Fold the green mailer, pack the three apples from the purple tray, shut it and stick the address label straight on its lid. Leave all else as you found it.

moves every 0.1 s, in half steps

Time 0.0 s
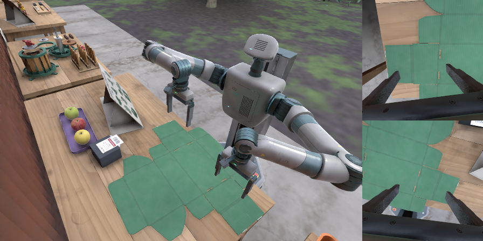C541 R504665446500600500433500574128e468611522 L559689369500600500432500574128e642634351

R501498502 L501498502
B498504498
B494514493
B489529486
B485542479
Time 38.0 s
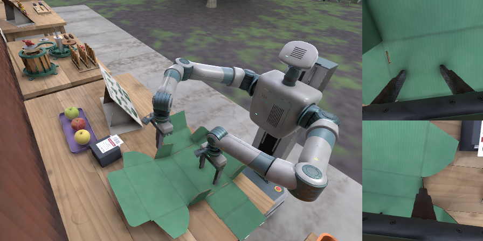C541 R483689420493600495444500583000e507627505 L543715398500600500444500583095e609643346

R573494543498500504500
R575506542498500504500
R573516543496500505500
R570526540496500505500
R564534539496500505500
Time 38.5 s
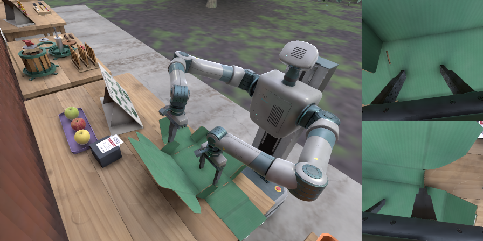C541 R497687429487599492444499583000e506624518 L543715398499600500444500583095e609644346

R556540535
R547542531498500501500e496510534
R531534522e496508524
Re497508514
hold
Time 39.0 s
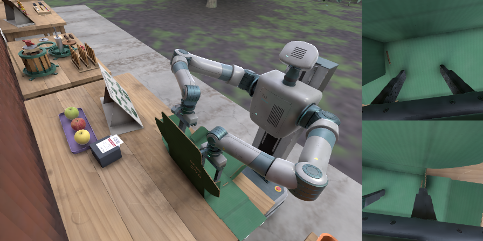C541 R506690434484598490444499583000e505624525 L543715398499600500444500583095e609644346

R498518501501500497500
R497518499
hold
R501522502
R509530506
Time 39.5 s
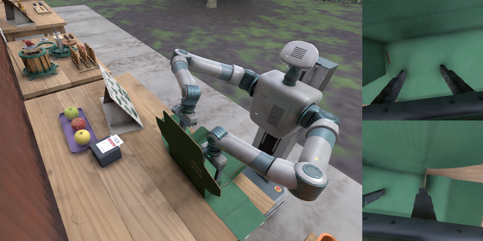C541 R506691435485598490444500583000e505624525 L543715398499600500444500583095e609644346

R513532508 L507516496500500500485
L512478492
R501526502 L519434490500500500460
L527388490500500500464
L536362493500500500460
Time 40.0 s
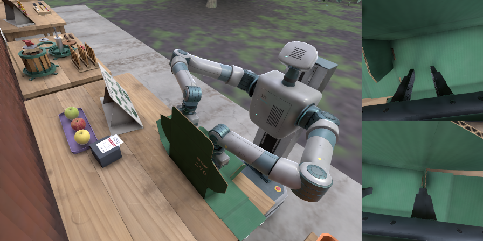C541 R508692436485598490444500583000e505625526 L545707397500600500444500583044e612639344

L543362493e533420495
L557380492499500498485
L578408487
L602438484
L624464481
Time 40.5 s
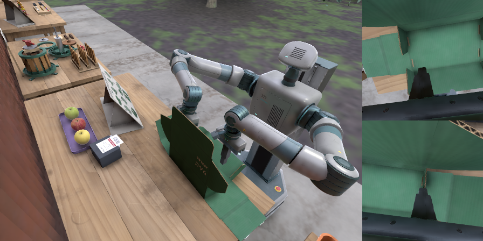C541 R508692436485598490444500583000e505625526 L558684395499600499444500583000e623626341

L625488483
L607510485502500499500
L577526490
L542534494
L513528494
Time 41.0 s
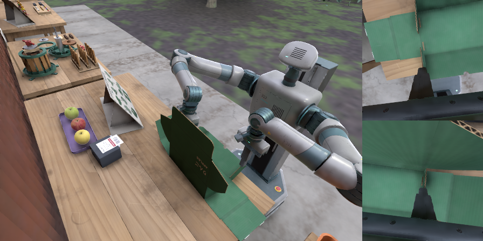C541 R508692436484598490444500583000e505625526 L578685392499600500444500583000e638627333

L492518491
L472508483
L453508471
L435512459e476512506
L425520451e471512510
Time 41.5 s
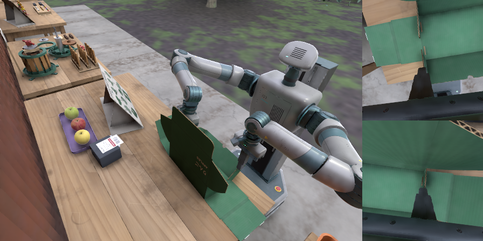C541 R508692436484598490444500583000e505625526 L572686388500600500444500583000e636629333

L421530449
L423540452
L435546459
L451546470
L468542485
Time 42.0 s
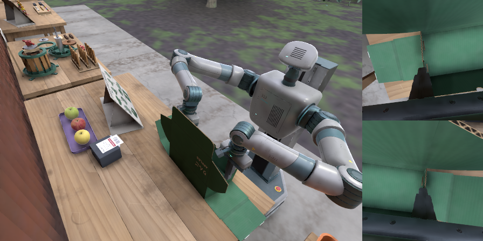C541 R508692436484598490444500583000e505625526 L558691378500600501444500583000e630633335

L481538500
L489532509
hold
hold
hold
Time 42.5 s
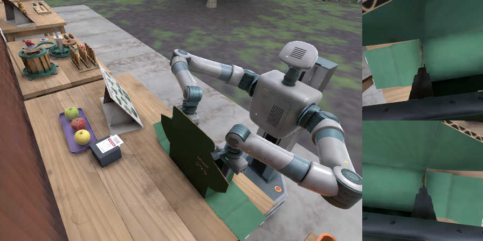C541 R508692436485598490444500583000e505625526 L555694378499600500444499583000e628634336

hold
R485476495504500492500
R473438499507498488500
R457420521510498486500
R452426558510498486500e508474533
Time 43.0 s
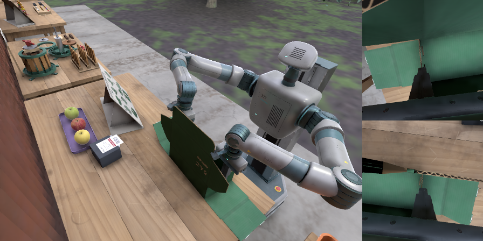C541 R504684437491599494443500582000e505623525 L554694378499600500444499583000e628634336

R444454601510500486500e503492570
R437474630508500487500e501506597
R432492645506500487500e502522613
R432500648501500487510e507530620
R433508646493500486508e513542630
